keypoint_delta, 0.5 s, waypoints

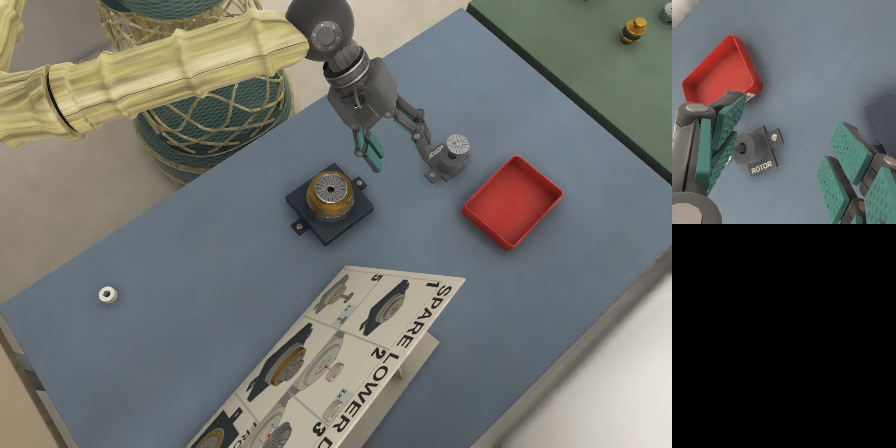R 123 651 400, 54 79 -28, -82 57 3, 69. Camera 776, 3 92 39, 100 -4 0

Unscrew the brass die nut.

R481488464442554477443517584
